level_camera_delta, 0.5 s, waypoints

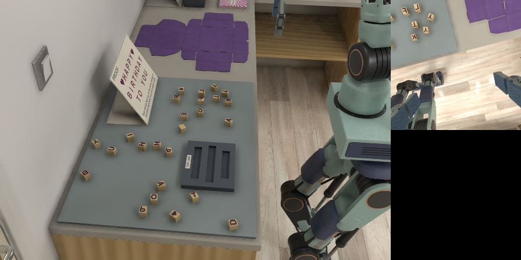R 298 719 1406, 0 100 0, 8 0 100, 138. Base. Camera 1793, 1 65 76, 100 -1 0

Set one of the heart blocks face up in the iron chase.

R461522428500527500452 B500500500
